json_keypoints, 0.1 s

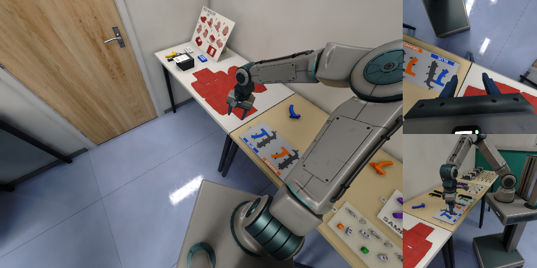R 500 146 1004, -1 -1 -100, 18 98 -1, 58. Base. Camera -9 171 1563, 53 16 -84, 29 -96 0
{"arm": {"points": [500.7, 146.7, 1123.8, 493.0, 107.7, 1004.0, 506.8, 184.2, 1003.5]}, "base": [0.0, 0.0, 0.000]}

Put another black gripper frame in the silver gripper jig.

{"arm": {"points": [500.4, 146.5, 1123.9, 492.7, 107.5, 1004.2, 506.5, 184.1, 1003.6]}, "base": [10.9, -0.6, -0.119]}
